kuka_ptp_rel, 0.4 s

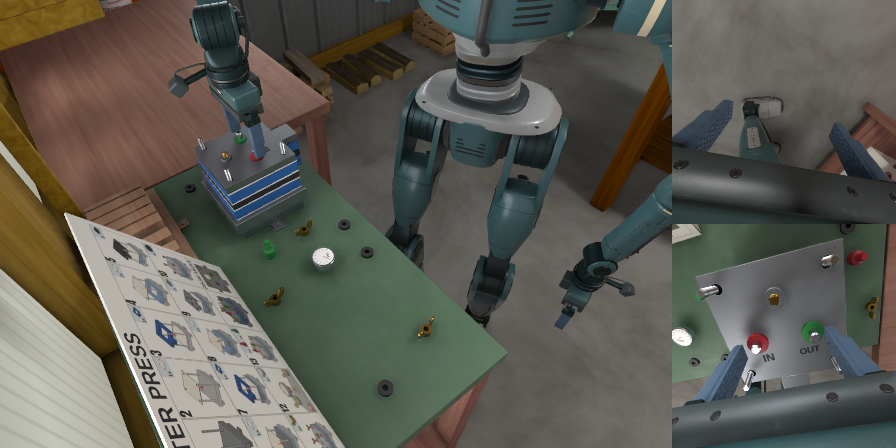R joints 65 80 -68 121 -96 90 67, 361 -351 1027, 0 0 -100, -45 -89 0, 88. L joints 6 35 -93 50 -162 15 -25, 97 327 495, -1 -1 -100, 99 -17 -1, 110. Torso joints 487. Camera 853 134 1533, -55 -35 -75, -46 88 -7

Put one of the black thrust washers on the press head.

R: PTP_REL {A1 3.21, A2 -5.34, A3 2.81, A4 4.75, A5 2.55, A6 6.39, A7 9.57}
R: GRIP(48.4)
L: PTP_REL {A1 0.03, A2 0.00, A3 -0.04, A4 0.00, A5 0.06, A6 -0.01, A7 -0.02}
